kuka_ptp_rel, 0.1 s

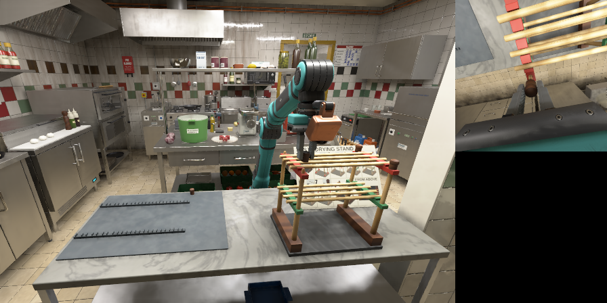R joints 24 17 49 0 109 -5, 721 -297 369, 8 -3 -100, 33 94 0, 24. Base. Camera 1146 -754 589, -85 40 -34, 42 91 0

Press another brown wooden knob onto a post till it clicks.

PTP_REL {A1 -0.02, A2 -0.32, A3 1.04, A4 0.00, A5 -0.72, A6 0.00}
GRIP(16.4)
